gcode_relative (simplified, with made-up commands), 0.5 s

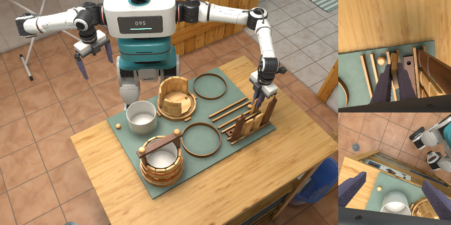R 340 -190 279, 0 0 -100, -69 73 0, 128. L 430 537 96, 0 0 -100, 87 49 0, 14. Base. Camera 1320 127 1282, -58 -1 -81, 2 100 -2

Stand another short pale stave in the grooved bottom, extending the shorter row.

T2 G91 G1 X-0.4 Y0.1 Z27.4 A0.0 B0.0 C0.0 S0.0
